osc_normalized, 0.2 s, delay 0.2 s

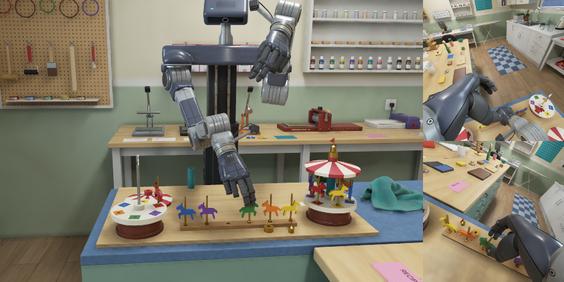R 697 -22 92, 4 27 -96, 100 3 5, 22, tips 15 28 125, 24 65 125, 6 65 125, -10 40 66, -21 39 60. L 666 -5 434, 0 -50 -87, -100 0 0, 47, tips 15 -16 125, 24 -78 125, 7 -78 125, -10 -41 66, -21 -39 60. Base. Camera 1675 -220 470, -97 10 -21, 10 100 1

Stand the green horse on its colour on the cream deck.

[0.000, -0.003, -0.045, 0.000, 0.000, 0.000, 0.54, 0.000, 0.000, 0.000, 0.000, 0.000, 0.000, 0.000, 0.000, 0.000, 0.000, 0.000, 0.000, 0.000, 0.000, 0.000, 0.000, 0.000, 0.000, 0.000, 0.000, 0.000, 0.02, 0.000, 0.000, 0.000, 0.000, 0.000, 0.000, 0.000, 0.000, 0.000, 0.000, 0.000, 0.000, 0.000, 0.000, 0.000, 0.000, 0.000, 0.000]
